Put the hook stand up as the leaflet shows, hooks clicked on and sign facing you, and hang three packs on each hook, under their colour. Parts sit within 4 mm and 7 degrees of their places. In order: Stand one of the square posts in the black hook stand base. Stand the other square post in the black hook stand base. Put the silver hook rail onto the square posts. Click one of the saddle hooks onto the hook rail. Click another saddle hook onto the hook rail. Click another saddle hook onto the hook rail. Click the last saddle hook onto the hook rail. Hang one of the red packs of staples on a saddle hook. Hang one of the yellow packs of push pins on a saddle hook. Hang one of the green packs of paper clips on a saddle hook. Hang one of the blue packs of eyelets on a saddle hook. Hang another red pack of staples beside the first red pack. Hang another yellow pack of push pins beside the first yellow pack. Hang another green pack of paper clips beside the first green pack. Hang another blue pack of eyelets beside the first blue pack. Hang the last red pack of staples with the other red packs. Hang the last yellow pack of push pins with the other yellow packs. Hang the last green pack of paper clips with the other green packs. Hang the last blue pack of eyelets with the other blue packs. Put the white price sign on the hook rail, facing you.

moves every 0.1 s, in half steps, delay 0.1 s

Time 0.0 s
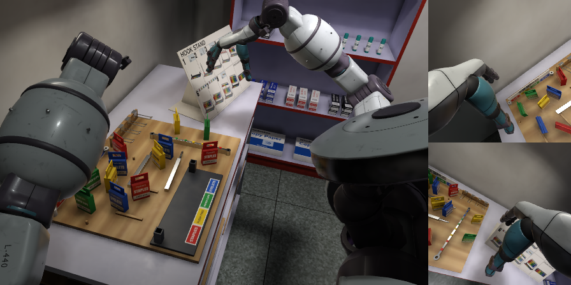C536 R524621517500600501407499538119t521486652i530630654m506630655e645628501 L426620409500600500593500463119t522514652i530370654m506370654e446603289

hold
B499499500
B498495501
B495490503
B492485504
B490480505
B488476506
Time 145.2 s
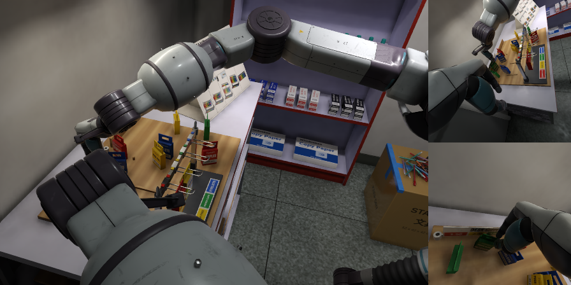C536 R427657436495600503432494573000t522545653i525570655m508554593e542573474 L466624345500600500535500406011t521464653i523419655m509446593e552575240

Rt500504500
R500500500t500501500i500496499
Rt500504498i500493497m500500498
Rt501508497i502489497m500499496
Rt501510497i502490497
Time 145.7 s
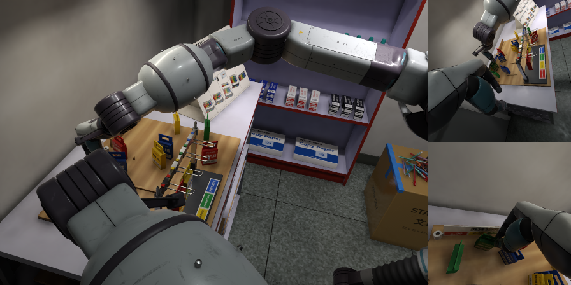C536 R427658435495600503432494573000t521547653i525565655m508554592e542574474 L466624345500600500535500406011t521464653i523419655m509446593e552575240

Rt501509497m500500496
Rm500500496
Rt501509497m500500496
R500496500m500500496
R502476500500498500500
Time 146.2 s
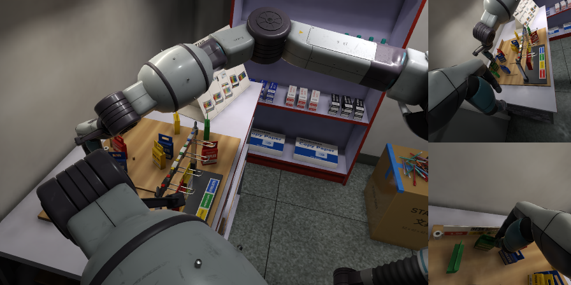C536 R427658435495600503432494573000t521547653i526564655m508554585e542574474 L466624345500600500535500406011t521464653i523419655m509446593e552575240

R506450499m500500496e508468511
R524422498500496500500e517446525
R542406496500494500500i501492497m500501497e527430540 Le500504500
R554396494500492502500e537422548
R558392494498492502500e542424551 Le502496502
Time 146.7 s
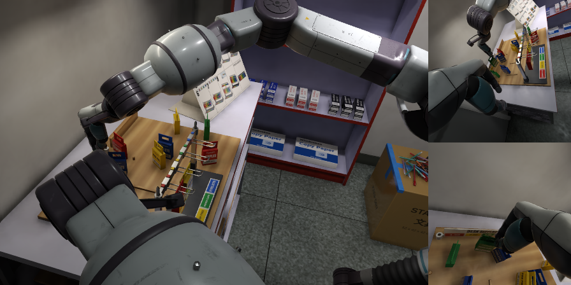C536 R433642435494600503430493571000t521547653i526563655m508554580e546565478 L466624345500600500535500406011t521464653i523419655m509446593e552575240

R562394493498490500500t502510497i501494498m500501498e544432551
R562390493498490498500e545430545
R564398493500490498500e546432539
R568402492500490500500e548438538
R577416490500490500500e551448544
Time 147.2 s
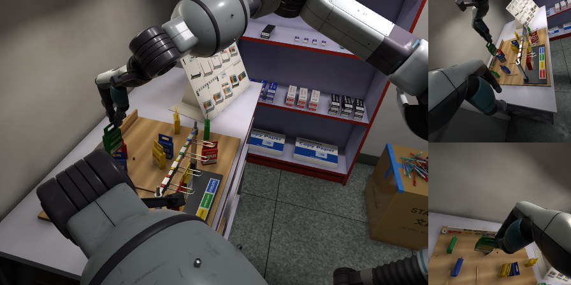C536 R446619433491600502425492565000t521546653i526562654m508556578e557546490 L466624345500600500535500406011t521464653i523419655m509446593e552574240

R588436490498490498500e551456546
R599458488498490498500e554464551
R612478488498490498500e554472551
R620492487500490498500e554478549
R623496486500492500500e553480547
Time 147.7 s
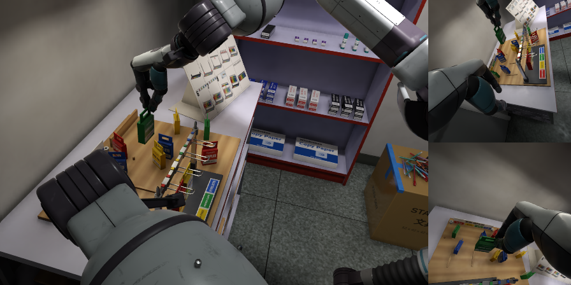C536 R472604430490599501419491558000t521546653i526562654m508556578e570536502 L466624345500600500535500406011t521464653i523419655m509446593e552574240

R625500484500492498500e551484544
R623500484500490498500e550484542
R621502486500490498500t502511497i500496499e548488538
R616508487500490498500e543492535
R601526488500492498500e530502529
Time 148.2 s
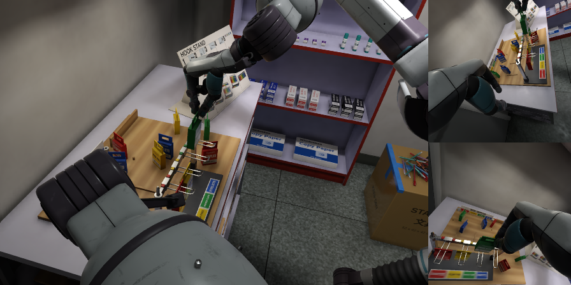C536 R503604427488599500415490551000t522546653i526563655m508556578e583531513 L466624345500600500535500406011t521464653i523419655m509446593e552574240

R583542489500492498500t503511497i501493498e516510521
R555568492500494498500e497524515
R532588496500494498500e482540511
R510604500500496498500e469552506
R498602502498496498500e468556502
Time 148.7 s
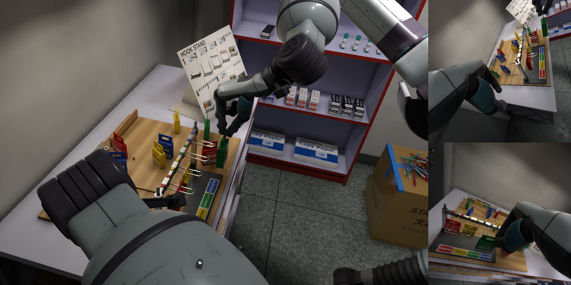C536 R519619425488599499412489546000t522548653i525565655m508556578e585536518 L466624345500600500535500406011t521464653i523419655m509446593e552574240

R487586506e474548503
R481562507500498500500e480536502
R487532504
hold
R500500498
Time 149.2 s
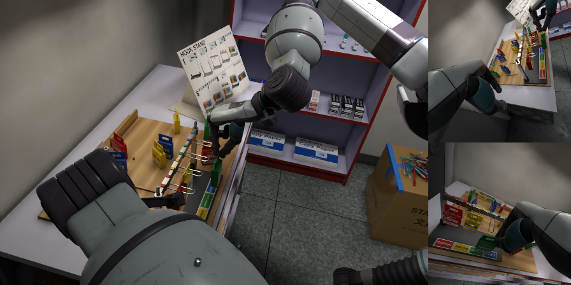C536 R516635426489599498411490544000t522548653i525565655m508556578e579546518 L466624345500600500535500406011t521464653i523419655m509446593e552574240

hold
hold
hold
hold
R500498500
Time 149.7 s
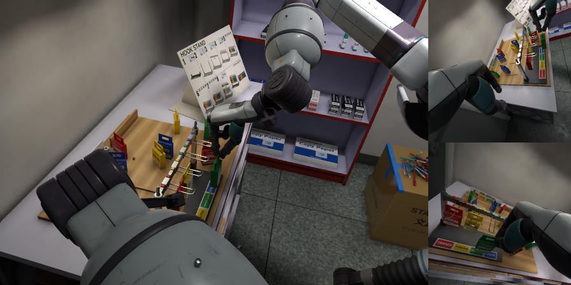C536 R515635426488599498411490544000t522548653i525565655m508556578e579546518 L466624345500600500535500406011t521464653i523419655m509446593e552574240

hold
R500498500
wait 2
R491500504498504502500
R483502507497506505500
R477504510
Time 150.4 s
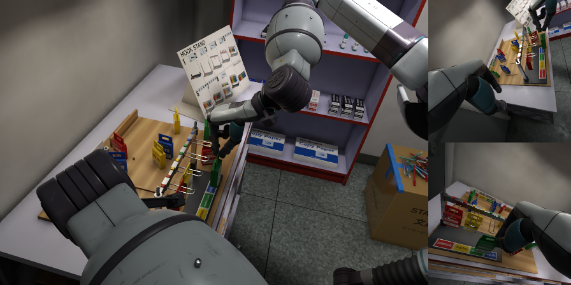C536 R515635426488599498411490545000t522548653i525565655m508556578e579546518 L466624345500600500535500406011t521464653i523419655m509446593e552574240

R477504510498502502500
R475502509498502500500e500502500
R475504507e497500496
R471502507
R467502508
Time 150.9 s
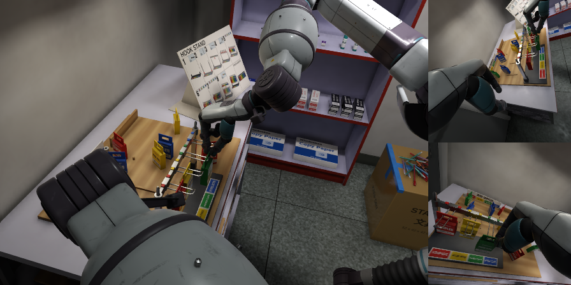C536 R509636428486599497413489548000t522548653i525565655m508556578e579548519 L466624345500600500535500406011t521464653i523419655m509446593e552574240

R467502510
R467502510
R477502506
R486504502
R496504501
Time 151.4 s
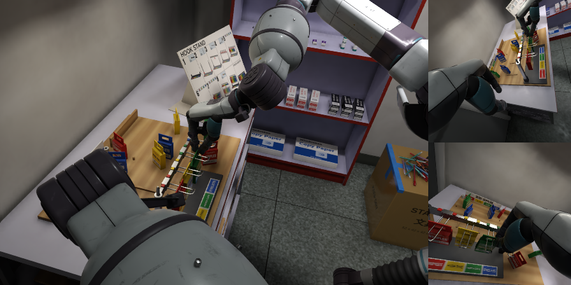C536 R501636430487599497413490548000t522548653i525565655m508556578e578550519 L466624345500600500535500406011t521464653i523419655m509446593e552574240

hold
hold
hold
Rt501505499i500496499
R500502500t501500500i500501500
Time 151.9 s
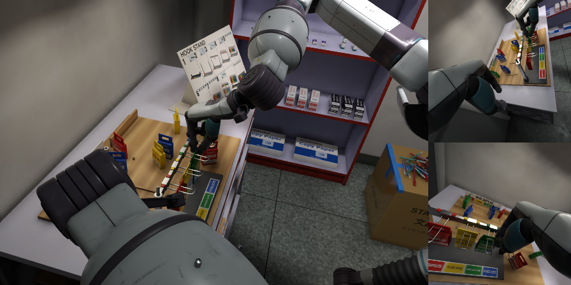C536 R501637430486599497413489548000t522548653i525565655m508556578e578550519 L466624345500600500535500406011t521464653i523419655m509446593e552574240

Rt500499500
hold
Rt500500499i499502501
R500494500i499504501e501490496
R498472500500502500500t501496499i499511501m500500501e508476497
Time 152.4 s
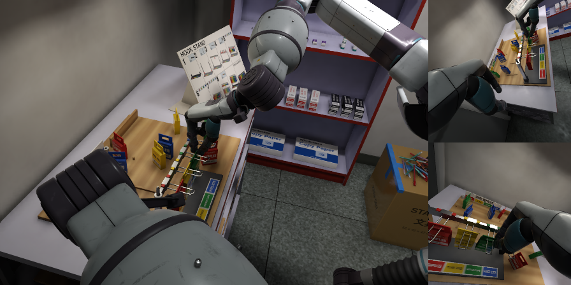C536 R500637430486599497413489548000t521545654i525565655m508556578e578550519 L466624345500600500535500406011t521464653i523419655m509446593e552574240

R488452502500506500500t500491500i498513499m500499507e507470493
R457454512500522498500t500492500i499509499m500498509e488476476
R423472522499542496500t500497500i500503499m500499509e459486453
R396490531501556494500t500501500m500501505e437500434
R382498535501562494500t500502500i500499500m500501504e429504421
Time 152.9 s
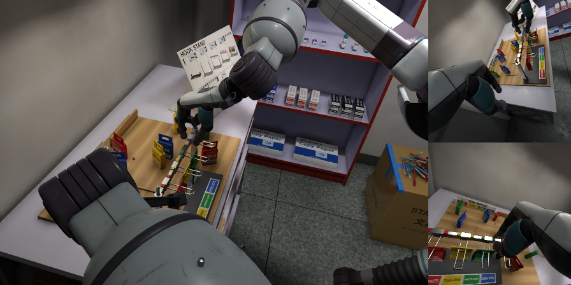C536 R493629433487599498421491560007t522538653i524577655m508554587e575545514 L467624345500600500535500406011t521464653i523419655m509446593e552574240

R380508536501566496500e424518414
R382514535501568496500m500500503e420528405
R390530534503568495500e419548403
R396548533503568495500m500500502e420558395
R406570529503566495500
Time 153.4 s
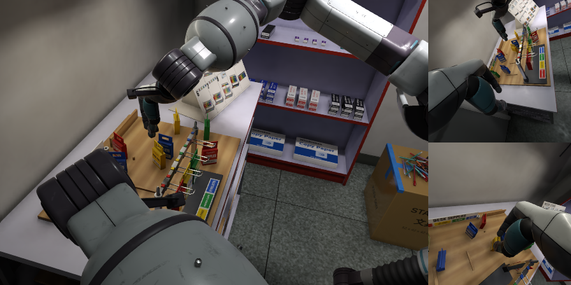C536 R464631442493600503464495593006t522540653i524576655m508555592e557551493 L466624345500600500535500406011t521464653i523419655m509446593e552574240

R415580525502562498500
R438586519502548500500
R462578513502532500500
R483552507502516502500e481540463
R495522505502506502500
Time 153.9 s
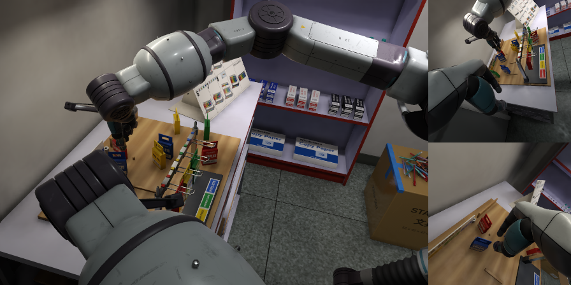C536 R446650447499600504510496599006t522540653i524576655m508555593e542571471 L466624345500600500535500406011t521464653i523419655m509446593e552574240

hold
R502500500
hold
hold
hold
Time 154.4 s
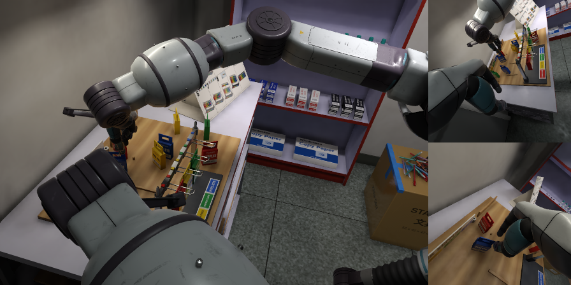C536 R446653448499600505513495599006t522540653i524576655m508555593e541573469 L466624345500600500535500406011t521464653i523419655m509446593e552574240

R498500500
hold
hold
R500502500
hold
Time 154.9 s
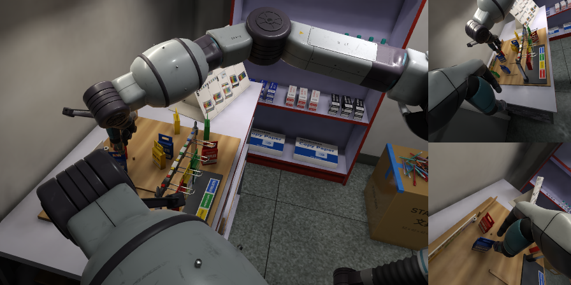C536 R446653448499600505512495599006t522540653i524576655m508555593e541573469 L466624345500600500535500406011t521464653i523419655m509446593e552574240

hold
R500510500t500502500i500497500
R500522498t500503500i501496500
R500530498500498500500t500503500i501495500
R498528498t500503500i501495500
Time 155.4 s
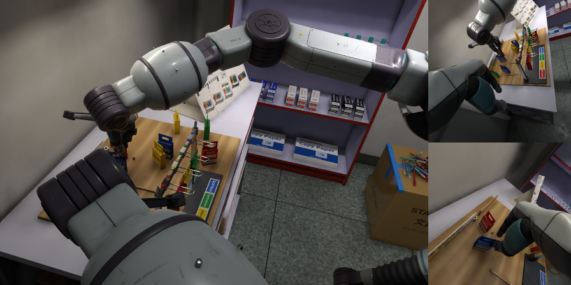C536 R446656448499600505512495599002t522542653i524573655m508555593e541574468 L466624345500600500535500406011t521464653i523419655m509446593e552574240

R500518500t500503500i500496500
R500508500t499503500i500495500
Rt499503500i500495500
Rt500503500
Rt500503501
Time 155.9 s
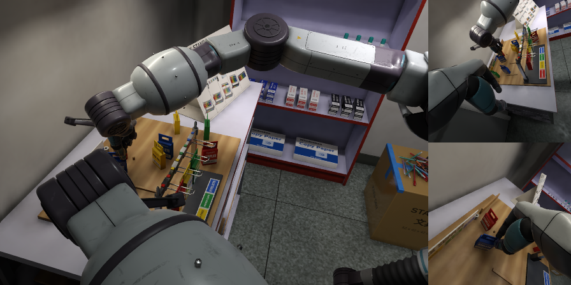C536 R445659448499600505512495599000t521546653i525567655m508555593e540577468 L466624345500600500535500406011t521464653i523419655m509446593e552574240

Rt501500500
Rt501503499i501495499m500500499
Rt501506497i502491497m500499496
Rt501509497i502490497
Ri501492497m500500496
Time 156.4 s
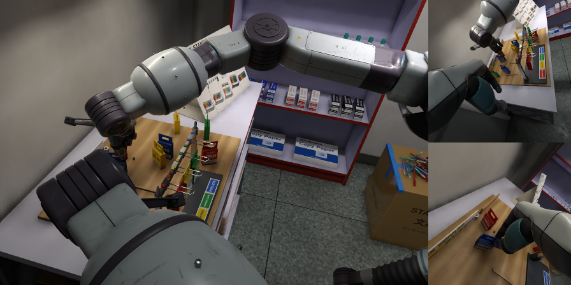C536 R445659448499600505512495599000t522546653i526564655m508554590e540577468 L466624345500600500535500406011t521464653i523419655m509446593e552574240

Rt501509497i501492497m500500496
Rm500500496
Rm500500496
R502498500
Ri501491497m500500496
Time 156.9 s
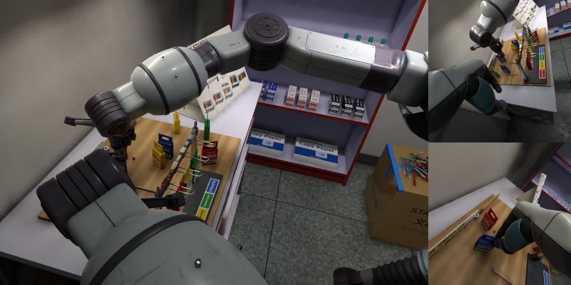C536 R445659448499600505512495599000t521547652i525564655m509554584e540577468 L466624345500600500535500406011t521464653i523419655m509446593e552574240

hold
Rm500500496
hold
Rm500501498
R500488500500498500500
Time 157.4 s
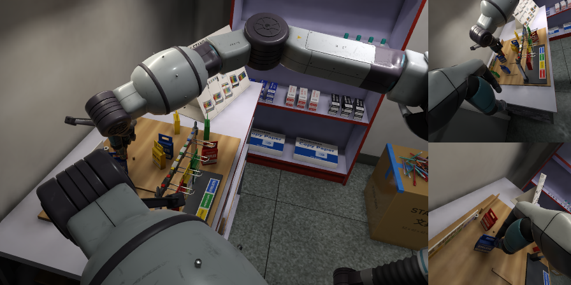C536 R446659448499600505512495599000t521547652i525564655m509554579e541576469 L466624345500600500535500406011t521464653i523419655m509446593e552574240

R502464500
R512434500500492502500e514446524
R530412497500480502500
R544398496500472502500
R552392497500468500500e547414569
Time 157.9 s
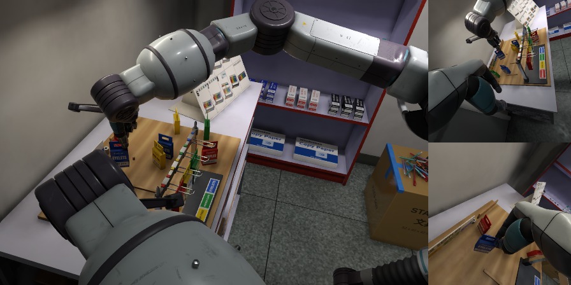C536 R448647447497600506505494600000t521547652i525564655m509555579e543567473 L466624345500600500535500406011t521464653i523419655m509446593e552574240

R552390497500466500500e553416568
R554388496500464500500e556416563
R556392494500464500500e560424562
R560396493500464500500e564430562
R570412493500464500500e566442563
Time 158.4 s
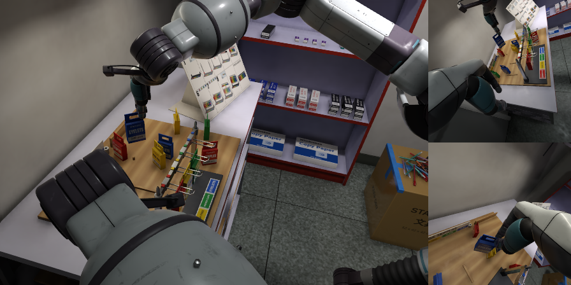C536 R463617446493600505472493596000t521547652i525564655m509555579e557546490 L466624345500600500535500406011t521464653i523419655m509446593e552574240

R580432494498464500500e571452568
R594454493498464500500e574466572
R606474493500464500500e574478574
R616490491500464500500e576486574
R622496488500464500500e579492575
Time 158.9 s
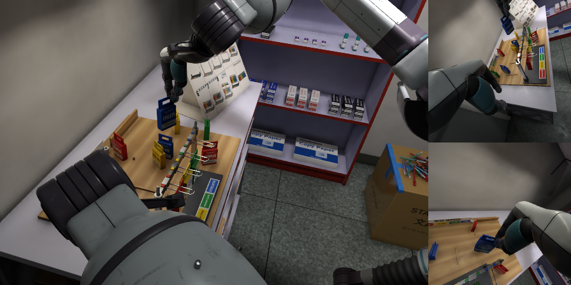C536 R483605444490599504447492584000t521547652i525564655m509555579e574535507 L466624345500600500535500406011t521464653i523419655m509446593e552575240

R622502488498464498500e578500571
R620504489500464498500e575506566
R608516491500466498500e568514561
R594532493500468498500e556524553
R568556496498472498500e538538544
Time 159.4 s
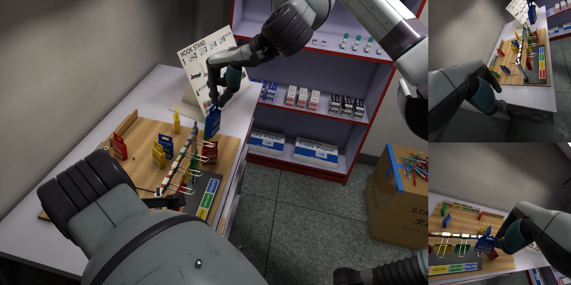C536 R515606441488599501422490561000t521547652i525564655m509555579e593535524 L466624345500600500535500406011t521464653i523419655m509446593e552574240

R542582498498476498500e519550535
R520600500500480498500e501556528
R504604501500482500500e489558516
R492594503500488500500e484556513
R483574505498494500500e485544509
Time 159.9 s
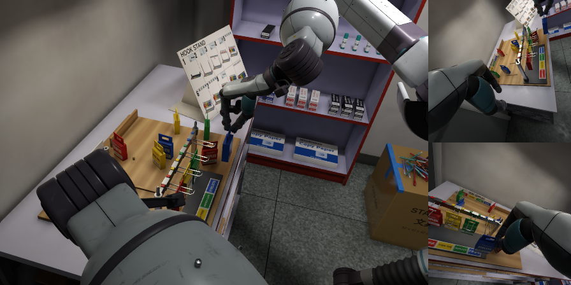C536 R522627440488599499411490545000t521547652i525564655m509555579e597546532 L466624345500600500535500406011t521464653i523419655m509446593e552574240

R481548506e486530501
R488522502e494510501
hold
hold
hold
